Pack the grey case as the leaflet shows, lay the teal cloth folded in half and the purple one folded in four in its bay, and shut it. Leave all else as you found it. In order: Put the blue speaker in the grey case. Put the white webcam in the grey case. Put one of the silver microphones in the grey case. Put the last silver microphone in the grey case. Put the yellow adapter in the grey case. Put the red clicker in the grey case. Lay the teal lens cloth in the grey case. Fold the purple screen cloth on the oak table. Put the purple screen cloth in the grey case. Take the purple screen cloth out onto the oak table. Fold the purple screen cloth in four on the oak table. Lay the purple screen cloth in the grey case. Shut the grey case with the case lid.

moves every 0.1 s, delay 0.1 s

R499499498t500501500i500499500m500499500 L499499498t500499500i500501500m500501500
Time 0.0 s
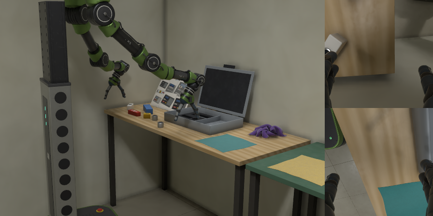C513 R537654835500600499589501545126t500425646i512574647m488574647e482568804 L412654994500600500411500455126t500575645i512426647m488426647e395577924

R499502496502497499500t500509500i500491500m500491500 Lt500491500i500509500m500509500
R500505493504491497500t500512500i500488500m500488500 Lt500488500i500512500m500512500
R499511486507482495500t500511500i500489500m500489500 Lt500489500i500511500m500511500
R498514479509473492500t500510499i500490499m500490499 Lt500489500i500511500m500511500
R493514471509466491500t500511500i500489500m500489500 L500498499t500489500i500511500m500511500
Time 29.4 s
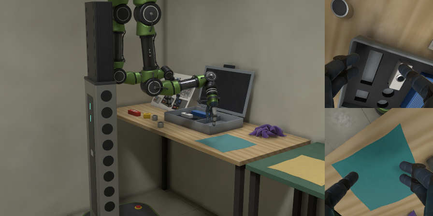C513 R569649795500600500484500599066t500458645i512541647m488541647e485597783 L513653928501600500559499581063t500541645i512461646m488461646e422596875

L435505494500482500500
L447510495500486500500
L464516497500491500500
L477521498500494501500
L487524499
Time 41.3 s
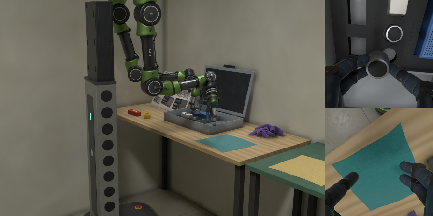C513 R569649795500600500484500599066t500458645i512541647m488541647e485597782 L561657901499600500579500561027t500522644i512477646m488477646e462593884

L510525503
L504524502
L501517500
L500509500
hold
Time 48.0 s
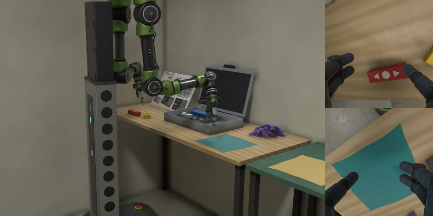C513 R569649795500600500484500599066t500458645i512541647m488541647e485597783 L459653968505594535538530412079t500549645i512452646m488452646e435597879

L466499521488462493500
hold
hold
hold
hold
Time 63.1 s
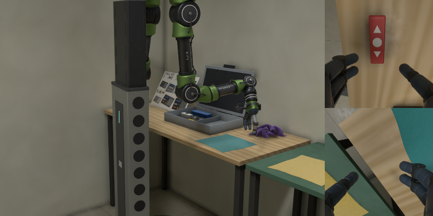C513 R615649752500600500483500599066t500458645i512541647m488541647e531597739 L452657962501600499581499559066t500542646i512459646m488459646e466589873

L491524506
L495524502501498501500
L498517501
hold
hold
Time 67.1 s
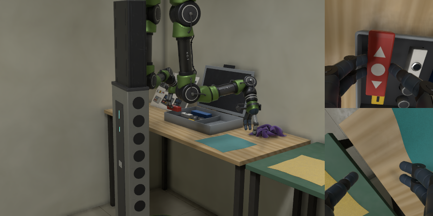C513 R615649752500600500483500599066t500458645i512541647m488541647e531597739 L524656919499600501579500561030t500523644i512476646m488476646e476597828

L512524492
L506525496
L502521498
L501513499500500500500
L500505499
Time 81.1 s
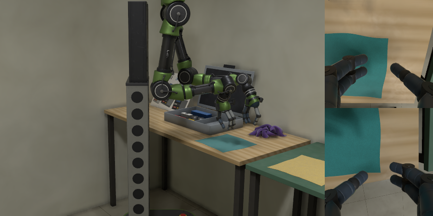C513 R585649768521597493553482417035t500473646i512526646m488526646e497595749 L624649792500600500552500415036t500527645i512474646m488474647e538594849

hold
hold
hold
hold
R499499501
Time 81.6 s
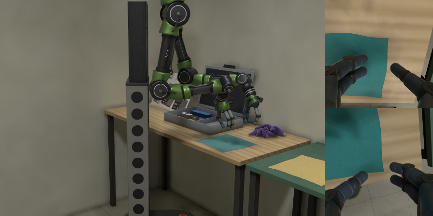C513 R585649769521597493550483415035t500473646i512526646m488526646e496595749 L624649792500600500552500415036t500527645i512474646m488474647e538594849

R497505500501499502500 L498505501
R495515500502499507500 L497515502
R494527499504499511500 L496528504
R493538499504499514500 L496539504500499500500
R493542498504499513500 L497543504
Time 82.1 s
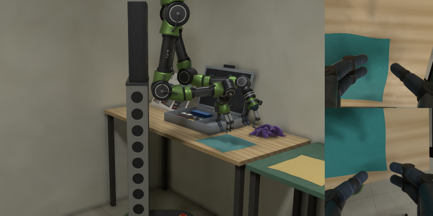C513 R583656769511599496553491415035t500473646i512526646m488526646e500596750 L623657793500600501552500415036t500527645i512474646m488474647e538594849

R493541499503499511500 L497541503
R495538499503499507500 L498537503
R496536500502500504500 L498535502
R498533500501500502500 L498533501499499500500
R498531500 L498531501
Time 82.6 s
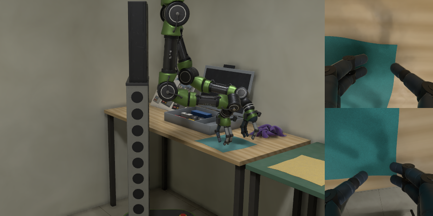C513 R581673768500600500554500416035t500473646i512526646m488526646e507597750 L623673794500600500553500415036t500527645i512474646m488474647e540593848

R499523500 L498524501
R499514500 L499514501
hold
Lm500501500
hold
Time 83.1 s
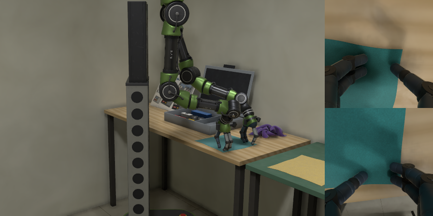C513 R581678768501600500554500416035t500473646i512526646m488526646e508597751 L623678794500600500554500416036t500527645i512474646m488474646e542592847

Rt500499500 Li500500501
Rt500504500i500496500m500497500 Lt500497500i500503500m500504500
Rt500505500m500496500 Lt500496500i500504500
Ri500496500 Lm500504500
Rt500505500i500496500m500496500 Lt500496500i500504500m500504500
Rt500505500i500496500m500496500 Lt500496501i500504501m500504501
Ri500496500
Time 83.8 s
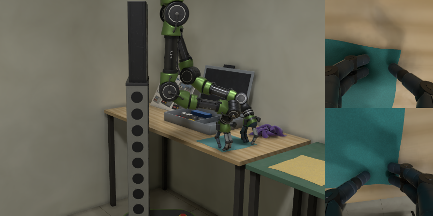C513 R582678768500600500554500416025t500479645i512521646m488521646e509597751 L623678794500600500554500416028t500523645i512478646m488478646e542592847

Rt500504500i500496500m500497500 Lt500496500i500504500m500504500
Rt500504501i500496501m500497501 Lt500495500i500505500m500505500
Rt500504501i500496501m500497501 Lt500495500i500505500m500505500
Rt500504500i500496500m500497500 Lt500495500i500504500m500505500
Rt500505500i500495500m500495500 Lt500495500i500504500m500505500
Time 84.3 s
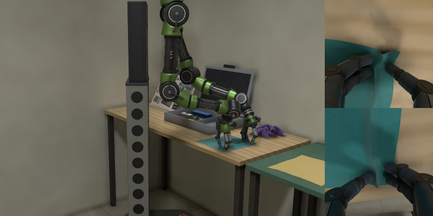C513 R582678768501600501554500416015t500485646i512516647m488517646e509597751 L623678794500600499554499416016t500517645i512484646m488484646e542592847

Rt500505500i500495500 Lt500495500i500504500m500505500
Rt500505500i500495500m500496500 Li500504500m500504500
Rt500505500i500495500m500496500 Lt500501500i500505500m500505500
Rt500505500i500495500m500496500 Lt500501500m500505500
Rt500505500 Li500502500m500505500
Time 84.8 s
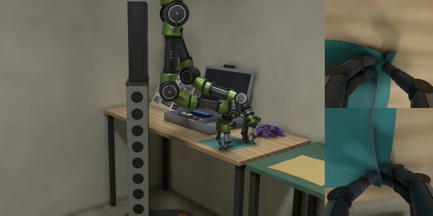C513 R582678768501600500554500416003t500491646i512510647m488511646e509597751 L623678794500600499554499416009t500514645i512487647m488489647e542592847

Rt500506500i500495500m500496500 Li500499500m500505500
Rt500501499i500499499m500495500 Li500499500m500505500
Ri500499499m500494500 Lm500505500
Rm500496499 Lm500506500
Rt500513494i500490496m500492496 Lt500495498i500504499m500504498
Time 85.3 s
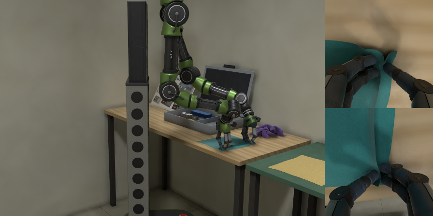C513 R582678768501600500554500416001t500491646i512510647m488508647e509597751 L623678794500600500554499416007t500515645i512488647m488494647e542592847

Rt500523489i500483493m500486493 Lt500484493i500512495m500511494
Rt500530482i500477489m500480489 Lt500476488i500519492m500518490
Rt500528483 Lt500477488i500517492m500518490
hold
Rt500525485 Lm500518491
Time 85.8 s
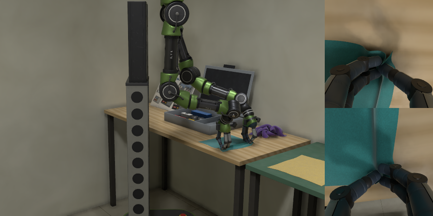C513 R582678768501600500554500416000t500495644i512507646m488506645e509597751 L622678794500600500554500416000t500507642i512496643m488498645e542592847

R498500500 L499500501
R496491502 L497491503
R495480505 L496481506
R493472507m500483491 L495472507
R493471507 L495469508
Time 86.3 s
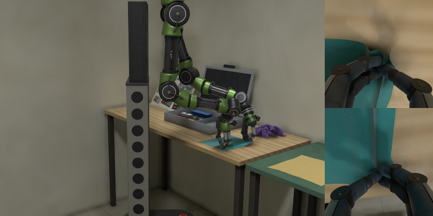C513 R581674770500600500554500416000t500496644i512507646m488505645e506597750 L622674795500600500554500416000t500507642i512496643m488498645e539594849

R494479505 L496477506
R496488503 L498487504
L499495502501500500500
hold
hold
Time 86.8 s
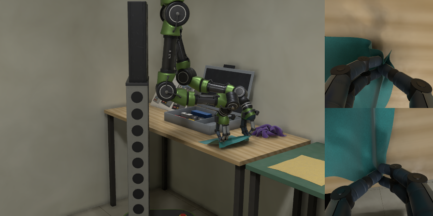C513 R580668771500600500554500416000t500496644i512507646m488505645e504596750 L621669797500600500553500415000t500507642i512496643m488498645e536594850

hold
hold
R496490504 L497489504
R494479508 L494477508
R492464514500499500500 L491463514
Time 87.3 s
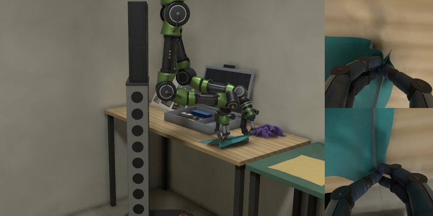C513 R579666772500600500554500416000t500496644i512507646m488505645e503596750 L620666797500600500553500415000t500507642i512496643m488498645e535595851

R490454518 L488453518
R489448522 L487447522500499500500
R491447525 L488446526
R494448529501500499500 L491447530500498500500
R497450532502501498500 L494448533
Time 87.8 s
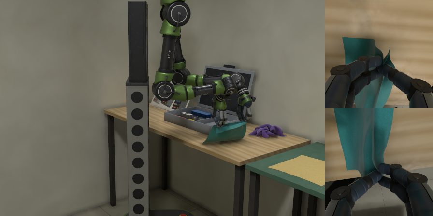C513 R576645781501600500554499416000t500496644i512507646m488505645e501596747 L616646806501600500554499416000t500507642i512496643m488499645e527596856

R501452537503501498500 L497450538m500517490
R505454541503501498500 L500452543501498500500
R509457546503500499500 L504456548
R511462549502499500500 L506461552501497501500
R513469552501498501500 L509468555
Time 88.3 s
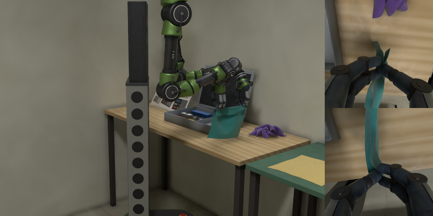C513 R579627798504600503554500416000t500496644i512507646m488505645e511597748 L617628823501600500556499417000t500507642i512496643m488499645e526597859

R514477554500496502500 L510475556500498501500
R514486557498495502500 L511485558501498500500
R514494558497494503500 L511493560501497500500
R514502559498494502500 L511502561
R514507557 L511508560501498500500
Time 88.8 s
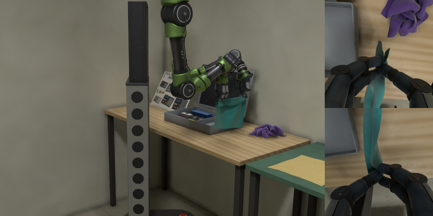C513 R585622821501600500559500419000t500496644i512507646m488505645e529596760 L621622848500600500559500419000t500507642i512496643m488499645e530596861

R511509549500497500500 L510510551500498500500
R508508537 L507509539
R505506522 L504505523
L501502511
R500500502501500500500
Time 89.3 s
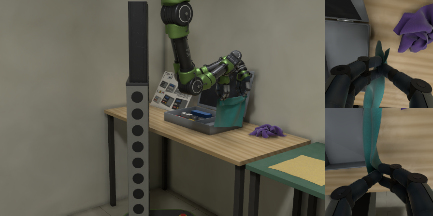C513 R589625836500600499561499421000t500496644i512507646m488505645e537594768 L625625863500600499561499420000t500507642i512496643m488499645e532596864

hold
hold
R499500499
hold
hold
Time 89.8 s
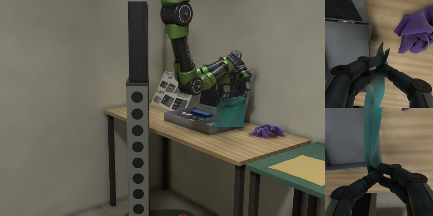C513 R589625836500600500561500421000t500496644i512507646m488505645e537594768 L625625863500600500561500421000t500507642i512496643m488499645e532596864

R499500498 L499499498
hold
R499500498
hold
hold
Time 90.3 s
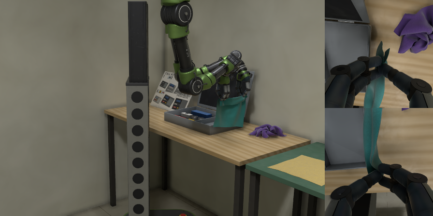C513 R589625836500600500561500421000t500496644i512507646m488505645e537594768 L625625863500600500561500421000t500507642i512496643m488499645e532596864

hold
hold
hold
hold
hold
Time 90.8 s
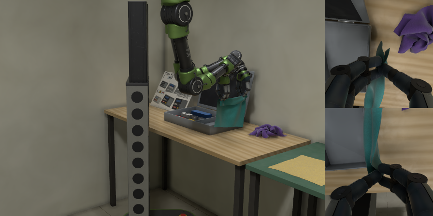C513 R589625836500600500561500421000t500496644i512507646m488505645e537594768 L625625863500600500561500421000t500507642i512496643m488499645e532596864

hold
hold
hold
hold
hold
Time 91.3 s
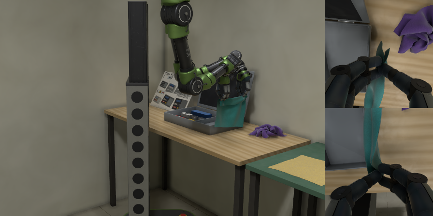C513 R589625836500600500561500421000t500496644i512507646m488505645e536594768 L625625863500600500561500421000t500507642i512496643m488499645e532596864

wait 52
R493507507500500501500 L493502506500500499500
R487515515501500502500 L487506514500500498500
R481524523501500503500 L480509523499500497500
R478528528501500503500 L476511528499500496500
R476530530502500504500 L474513530499499496500
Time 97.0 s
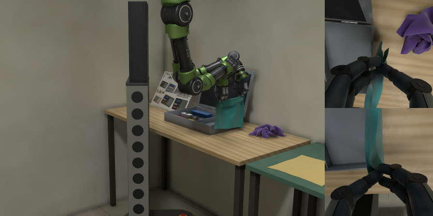C513 R585630841498600500561502421000t500496644i512507646m488505645e535594769 L621627868502600499561498421000t500507642i512496643m488499645e527597864

R475529532502500504500 L473516531499499496500
R474527532502500504500 L472519532499500496500
R473525533502500503500 L472521533499500496500
R472524533502500503500 L472523534499500497500
R472523533502500504500 L472523534499500496500
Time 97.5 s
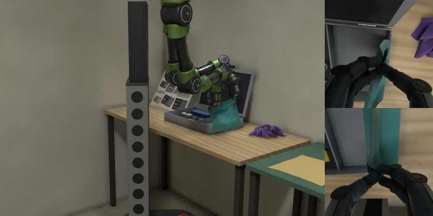C513 R575642855492600502561506421000t500496644i512507646m488505645e535593773 L610635882508600497561492421000t500507642i512496643m488499645e517597862

R472522534502500505500 L472522535499500496500
R472522534502500506500 L471522535499500495500
R471521536503500507500 L470521536498500493500
R471521536504500508500 L469521536498500492500
R472519534504500507500 L470519535498499491500
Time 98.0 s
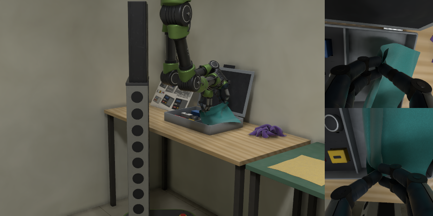C513 R563652869484599504561513422000t500496644i512507646m488505645e536590782 L599644897516599494560486421000t500507642i512496643m488499645e512597858

R475518529504501505500 L474518530498497492500
R485515515504501498500 L485515516500493495500
R496512500504501490500 L497513500501489499500
R507510485504501482500 L509510485503485502500
R513508477504501477500 L516507477504482504500
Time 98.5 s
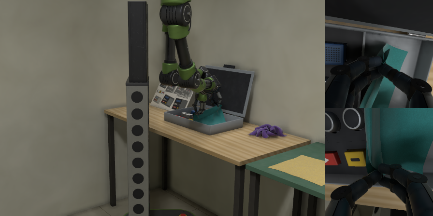C513 R557659878486599509560516422000t500496644i512507646m488505645e534590783 L592651905524597494565480427000t500507642i512496643m488499645e510597855

R514506475504501477500 L517505475504483504500
R513505478503501480500 L515504478503485502500i500514493
R509503486502501486500 L509503485502490501500
L505501492
hold
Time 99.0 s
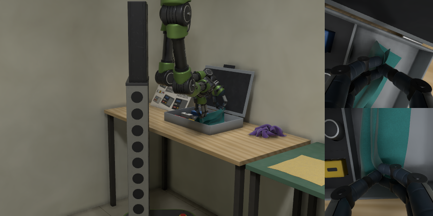C513 R563661870513598514562503422000t500496644i512507646m488505645e527594772 L598654897520598503579486441000t500507642i512496643m488499645e505596853

hold
hold
hold
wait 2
R498499498 L498499499
hold
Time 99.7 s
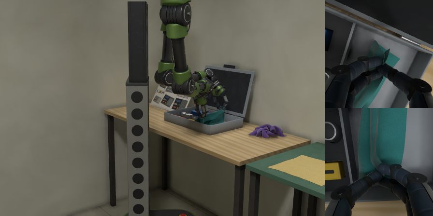C513 R563661869514598514562502421000t500496644i512507646m488505645e527594772 L598654897520598503580486441000t500507642i512496643m488499645e504596853

hold
R499499499
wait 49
R502490495499500501500 L502489495500502501500
R505479491498500502500 L505478491500503503500
R509466487497500503500 L509465486500506504500
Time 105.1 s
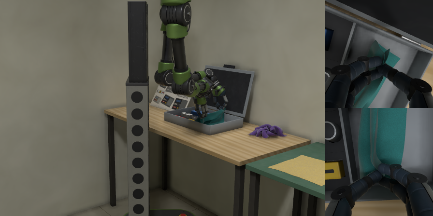C513 R563660869513598513562502421000t500496644i512507646m488505645e527594771 L599652896519598503579486441000t500507642i512496643m488499645e505596853

R512458484496500503500 L511457483501507505500
R513453482496500504500 L513452480500508506500
R514451481496500504500 L513450480500509506500
R514451481496500504500 L513449480500509506500
R514451481495500504500 L513449480500509506500
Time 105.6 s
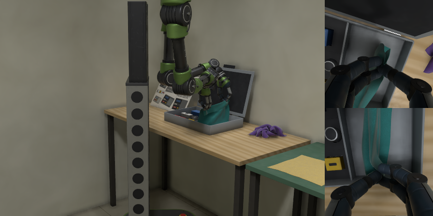C513 R569642862508599509561502421000t500496644i512507646m488505645e529594770 L604635889512599502573493432000t500507642i512496643m488499645e511597859

R514451481495500504500 L513449480500509507500
R514451480495500504500 L513450479499509507500
R515454479496500504500 L515453477499508506500
R517459476496499504500 L517458475499507505500
R520469472 L519467472499506504500
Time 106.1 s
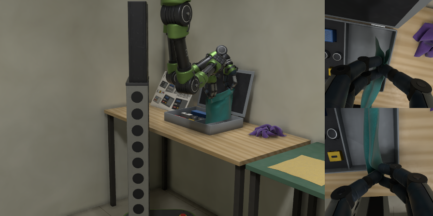C513 R575623854503600503561501421000t500496644i512507646m488505645e534593773 L610615881503600501565498424000t500507642i512496643m488499645e526597865

R523477469498500502500 L522476468
R525486465498500501500 L525485464
R526493464 L526493463500501501500
R523505468 L523504467
R518516475 L517515475
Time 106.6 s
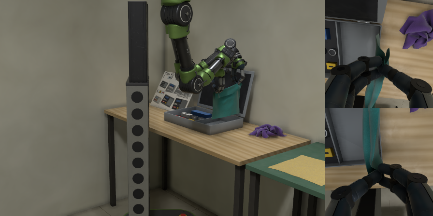C513 R585615841500600500562500421000t500496644i512507646m488505645e538593771 L620607867500600501561501421000t500507642i512496643m488499645e536595865

R510529485 L509529485
R504537493 L503537493
R500538497 L500538497
R499534499 L499533499
R499522499 L499522499
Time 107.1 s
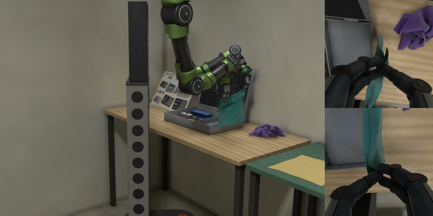C513 R589628836500600500562500421000t500496644i512507646m488505645e536594767 L623619863500600500561501421000t500507642i512496643m488499645e533596864

R499511499
hold
hold
hold
hold
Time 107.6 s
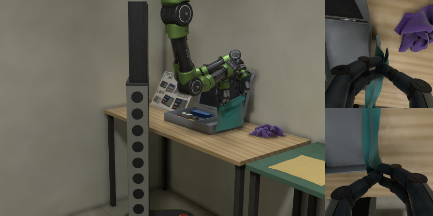C513 R589632836500600500562500421000t500496644i512507646m488505645e535594767 L623624862500600500561500421000t500507642i512496643m488499645e532596864

hold
hold
hold
hold
R498500500 L498500501
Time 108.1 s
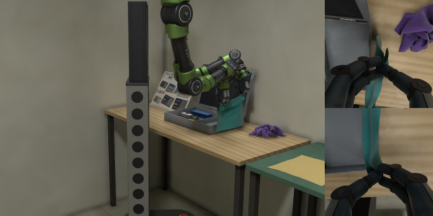C513 R589632836500600500562500421000t500496644i512507646m488505645e535594767 L623624862500600500561500421000t500507642i512496643m488499645e532596864

R494505507501500501500 L493505508
R488510514501500502500 L486511517
R482515522501500503500 L479517526
R478518527501500504500 L474520532
R476520530502500504500 L472522535
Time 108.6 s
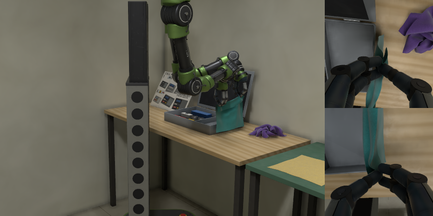C513 R585636841498600501562502421000t500496644i512507646m488505645e535594769 L619628868500600500561500421000t500507642i512496643m488499645e526597864

R475521531502500504500 L471524536
R474521530502500504500 L470525536500500500500
R474520530502501504500 L470525537
R474520531502501505500 L470525537
R474519532503500505500 L469525538
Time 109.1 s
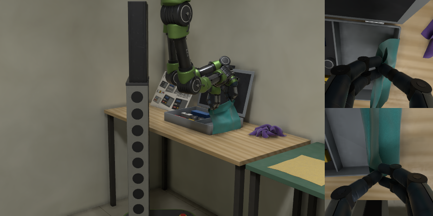C513 R575645854492600502561507421000t500496644i512507646m488505645e535593773 L607638884500600500561499421000t500507642i512496643m488499645e518597863

R474519533503500507500 L468525539
R473518533503500508500 L467525540
R473517533504500509500 L467524540
R475517531504500508500 L469523537501498500500
R482515521505501501500 L479519524501495498500
